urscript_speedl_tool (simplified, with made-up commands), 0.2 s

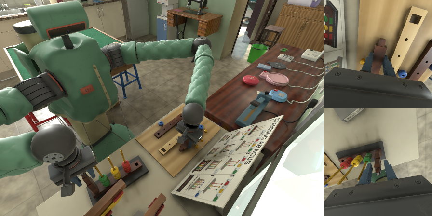R -252 522 202, 0 100 0, -82 0 -58, 34. L 121 645 414, 0 100 0, -68 0 73, 27. Camera 675, 0 70 71, 100 0 0

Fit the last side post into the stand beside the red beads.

right: speedl(in_tool([0.000, 0.000, 0.000, 0.00, 0.00, 0.00]), a=5)
right: rq_move(176)
left: speedl(in_tool([0.001, 0.005, -0.122, 0.00, -0.04, -0.31]), a=5)
left: rq_move(255)
